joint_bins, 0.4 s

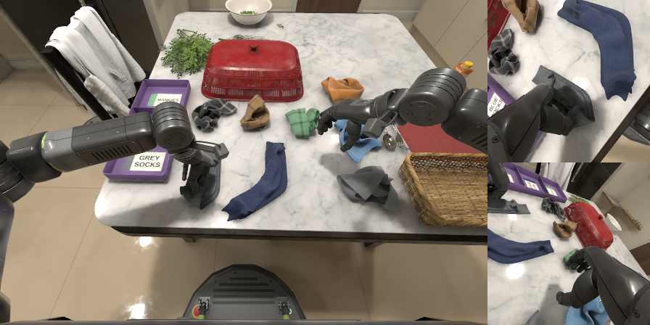R joints 73 67 -71 117 72 -57 16, 464 -232 132, 0 0 -100, 82 57 0, 57, tips 15 11 124, 21 82 125, 4 83 125, -13 83 122, -27 85 109. L joints 72 40 -82 113 68 -87 49, 370 130 34, -50 21 -84, -77 33 54, 0, tips 15 -42 122, 21 -58 126, 4 -57 125, -12 -51 121, -28 -53 110. Torso joints 245. Base. Head 0 52. Camera 108 -1 561, 55 0 -84, 0 -100 0

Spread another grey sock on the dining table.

128 128 128 128 128 128 128 149 128 128 128 128 128 128 128 128 128 128 128 128 128 128 128 125 131 129 133 115 135 139 22 126 150 136 128 116 132 128 121 131 128 121 128 128 123 128 128 128 128 128 128 128
